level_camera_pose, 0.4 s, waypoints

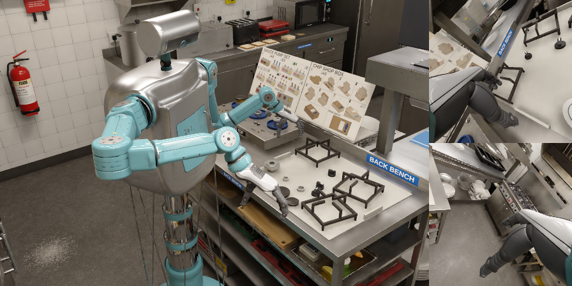R 98 687 899, 0 100 0, 89 0 -46, 96, tips 15 -12 123, 21 106 124, 4 106 125. L 301 871 1677, 0 100 1, -100 0 3, 82, tips 15 2 124, 22 -95 125, 4 -95 125. Base. Camera 1006, -2 47 88, 100 5 0
R525672475500600500589500454096t500500500i500500500m500500500 L575718669500600501400500503082t500500500i500500500m500500500 B500500500

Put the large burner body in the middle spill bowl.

R524672475 L552733645500600500405500530082
